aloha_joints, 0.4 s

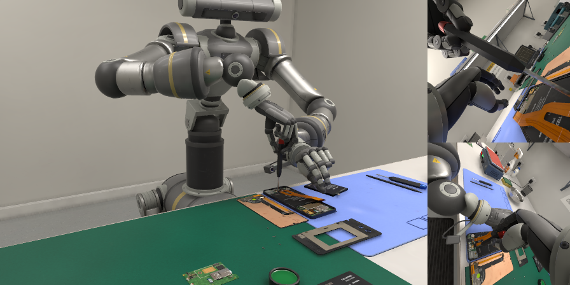R joints 95 50 -72 103 76 -58 3, 675 -135 112, 1 1 -100, 67 74 1, 3, tips 13 31 104, 21 46 105, 5 47 105, -9 36 47, -18 35 43. L joints 79 11 -82 76 -42 -46 83, 780 -107 55, 81 -10 -57, -48 43 -76, 19, tips 13 -24 104, 20 -55 105, 6 -55 105, -8 -34 56, -18 -32 50. Torso joints 164. Camera 1250 -619 298, -86 46 -23, 48 88 0
[1.377, 0.187, -1.428, 1.334, -0.733, -0.811, 1.449, 0.23, 0.013, -0.024, 0.104, 0.020, -0.055, 0.105, 0.006, -0.055, 0.105, -0.008, -0.034, 0.056, -0.018, -0.032, 0.050, 1.665, 0.879, -1.259, 1.800, 1.333, -1.005, 0.054, 0.03, 0.013, 0.031, 0.104, 0.021, 0.046, 0.105, 0.005, 0.047, 0.105, -0.009, 0.036, 0.047, -0.018, 0.035, 0.043, 0.164]

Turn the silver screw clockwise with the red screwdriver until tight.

[1.378, 0.187, -1.428, 1.335, -0.733, -0.811, 1.448, 0.23, 0.013, -0.023, 0.104, 0.021, -0.055, 0.105, 0.006, -0.055, 0.105, -0.008, -0.034, 0.055, -0.018, -0.032, 0.050, 1.672, 0.873, -1.256, 1.783, 1.372, -1.019, -0.007, 0.00, 0.014, 0.040, 0.101, 0.019, 0.040, 0.103, 0.005, 0.043, 0.102, -0.009, 0.036, 0.047, -0.018, 0.035, 0.043, 0.164]
